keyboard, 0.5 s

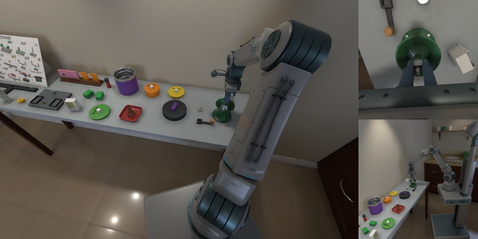R 248 581 608, 2 100 -1, 17 1 99, 16. Base. Head -15 51. Camera 1514, 0 78 63, 100 0 0

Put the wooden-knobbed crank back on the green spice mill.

> r5 z14
